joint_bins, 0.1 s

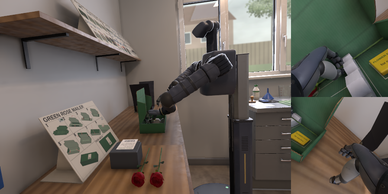R joints 19 97 -51 131 27 -37 73, 411 -378 103, 8 0 -100, 100 -1 8, 80, tips 15 -1 124, 21 94 125, 4 94 125, -12 94 122, -28 95 107. L joints 61 4 -109 90 -13 -83 107, 532 -99 30, 54 -7 -84, -83 11 -55, 4, tips 15 -36 124, 24 -55 125, 7 -54 125, -10 -43 56, -22 -42 51. Torso joints 772. Base. Camera 340 1214 393, 15 -98 -13, -99 -14 -8

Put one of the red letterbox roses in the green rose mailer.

128 128 128 128 128 128 128 212 128 128 128 128 128 128 128 128 128 128 128 128 128 128 128 128 128 128 128 128 128 128 27 128 129 128 128 127 128 127 127 128 128 128 128 128 128 128 128 128 128 128
